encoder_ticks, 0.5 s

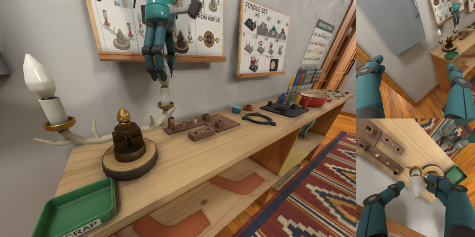R joints 127 57 -116 94 -57 70 95, 484 -172 1051, 0 0 -100, -68 73 0, 45, tips 0 -32 145, 12 31 147, -12 31 146. L joints -4 31 99 133 -58 104 -131, 169 443 1155, 88 -43 -20, -47 -78 -41, 126, tips 0 75 145, 12 -74 147, -12 -74 147. Torso joints 482. Base. Head -29 25. Camera 189 -45 1071, 79 -45 -42, -49 -87 0
3494,2695,732,3113,1405,2847,3123,45,0,-32,145,12,31,147,-12,31,146,2006,2405,3170,3556,1385,3229,556,126,0,75,145,12,-74,147,-12,-74,147,482,0,0,2048,1714,2329

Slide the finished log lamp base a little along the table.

3505,2663,777,3068,1404,2928,2931,46,0,-31,145,12,31,147,-12,31,146,2006,2405,3170,3557,1385,3229,556,126,0,75,145,12,-74,147,-12,-74,147,482,0,0,2048,1714,2329
